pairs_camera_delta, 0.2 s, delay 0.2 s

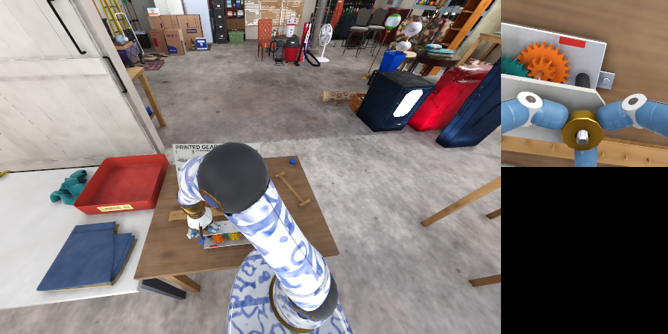R -188 255 691, -2 67 74, -98 -17 14, 25, tips 0 -22 131, 17 10 132, -16 11 132. Base. Camera 778, 0 -68 -73

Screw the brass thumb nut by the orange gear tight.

position x=+3 y=-1 z=+1 rotation rx=-0.5 ry=+37.9 rz=+40.9 grip=-14 thumb thumb_x=+0 thumb_y=+4 thumb_z=-2 index index_x=-8 index_y=-5 index_z=-5 middle middle_x=+7 middle_y=-6 middle_z=-4
